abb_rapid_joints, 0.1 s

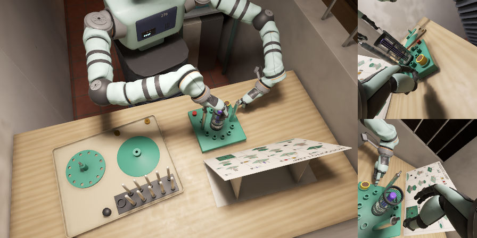R joints 93 42 -56 89 98 -84 50, 584 -8 216, -1 1 -100, 76 65 0, 48, tips 13 8 105, 20 70 106, 5 69 106. L joints 60 59 -47 85 127 -76 -34, 547 202 36, 0 -4 -100, -14 99 -4, 0, tips 28 -65 80, 24 -90 102, 5 -34 54. Torso joints 189. Base. Camera 905 -325 1000, -41 22 -89, 49 87 -1
T_ROB_R: MoveAbsJ [93.4,41.9,-56.5,88.6,98.4,-83.8,50.3], vmax, fine, tool0;
T_ROB_R: g_MoveTo 48.1;
T_ROB_R: Set_thumb [12.7,8.5,105.0];
T_ROB_R: Set_index [20.1,69.9,105.8];
T_ROB_R: Set_middle [4.9,68.5,105.8];
T_ROB_L: MoveAbsJ [60.0,59.0,-47.2,85.2,126.6,-75.9,-34.0], vmax, fine, tool0;
T_ROB_L: g_MoveTo 0.0;
T_ROB_L: Set_thumb [27.7,-65.5,79.5];
T_ROB_L: Set_index [23.9,-90.3,102.4];
T_ROB_L: Set_middle [4.5,-33.7,53.5];
Set_torso [188.6];
Set_base [0.0,0.0,0.0];

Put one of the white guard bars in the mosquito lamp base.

T_ROB_R: MoveAbsJ [90.5,46.4,-54.4,87.3,100.7,-83.3,43.1], vmax, fine, tool0;
T_ROB_R: g_MoveTo 29.8;
T_ROB_R: Set_thumb [12.7,17.5,104.5];
T_ROB_R: Set_index [20.1,58.8,105.3];
T_ROB_R: Set_middle [4.9,59.3,105.8];
T_ROB_L: MoveAbsJ [60.5,58.7,-48.4,85.1,124.6,-76.3,-33.0], vmax, fine, tool0;
T_ROB_L: Set_thumb [27.7,-65.4,79.5];
T_ROB_L: Set_index [22.4,-68.6,105.8];
T_ROB_L: Set_middle [4.4,-34.2,53.9];
Set_base [-0.1,-0.1,0.0];
